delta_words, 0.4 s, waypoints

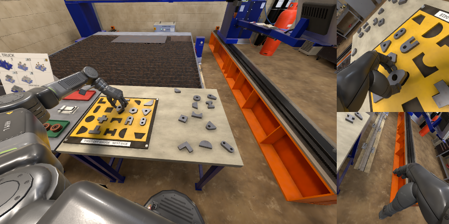R 487 328 86, 0 100 0, 34 0 94, 96, tips 15 -12 123, 21 106 124, 4 106 125, -13 107 122, -28 104 102. L -310 483 501, 0 100 0, -99 0 11, 33, tips 16 -23 124, 24 -71 125, 6 -71 125, -10 -42 56, -22 -42 51. Base. Head 20 45. Camera 1391, -1 73 68, 100 1 0

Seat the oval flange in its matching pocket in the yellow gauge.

R right 0 tipaway 0t500500500 L left 2 down 10 away 1 ccw 2 close 15t500485496i499508498m500507498r500500500l501501501 B500500500
